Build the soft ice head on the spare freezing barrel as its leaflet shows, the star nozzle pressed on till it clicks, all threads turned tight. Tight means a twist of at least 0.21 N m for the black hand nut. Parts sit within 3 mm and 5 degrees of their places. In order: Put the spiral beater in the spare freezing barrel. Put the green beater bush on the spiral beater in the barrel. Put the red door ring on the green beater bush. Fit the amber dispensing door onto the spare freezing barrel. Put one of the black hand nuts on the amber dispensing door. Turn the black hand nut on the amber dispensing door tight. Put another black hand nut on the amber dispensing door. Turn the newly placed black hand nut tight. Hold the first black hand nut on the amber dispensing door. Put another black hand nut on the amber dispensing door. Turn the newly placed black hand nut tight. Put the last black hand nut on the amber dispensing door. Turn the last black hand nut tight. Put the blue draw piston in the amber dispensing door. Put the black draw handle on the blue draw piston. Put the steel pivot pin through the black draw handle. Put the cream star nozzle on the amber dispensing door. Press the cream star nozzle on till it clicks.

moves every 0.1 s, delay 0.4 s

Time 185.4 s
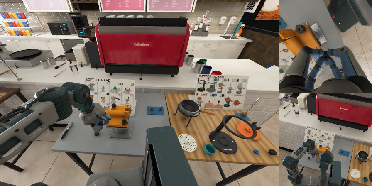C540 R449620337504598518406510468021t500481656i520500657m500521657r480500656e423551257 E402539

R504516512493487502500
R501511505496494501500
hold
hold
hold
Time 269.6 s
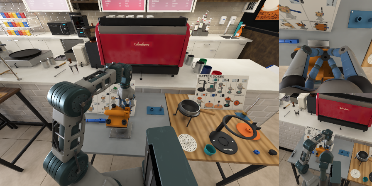C540 R479631377500600500568500426027t500478656i522500657m500523658r476500658e444559314 E402539

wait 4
R500501500
hold
hold
hold
R500485500t500488500i513500500m500512500r488500500
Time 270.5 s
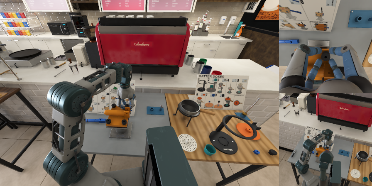C540 R479631377500600500567500426039t500472657i528500657m500529657r471500657e444559314 E402539

R499471502502500499500t500487500m500513500r487500500
R492468516508499496500
R481475531514498492500
R467487538517499491500
R455500536518500492500
R448512528517502494500
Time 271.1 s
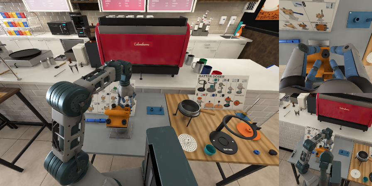C540 R479625377501600501567500426054t500463658i536500657m500536658r464500657e444558313 E402539

R444520520514503496500
R444526511510503499500
R445531503506503501500
R447535495501503502500
R450538488495503501500
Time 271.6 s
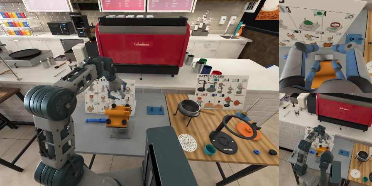C540 R461621395514595528568512428064t500459657i541500657m500542658r459500657e433557307 E402539

R457540482488502500500
R465540477482500498500
R476536474478499496500
R487531475476498495500
R495525481480498496500
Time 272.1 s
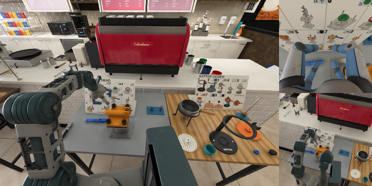C540 R433637396515593533564516425064t500459657i541500657m500542658r459500657e422559305 E402539

R500519488486498497500
R502510493493498498500
hold
hold
hold
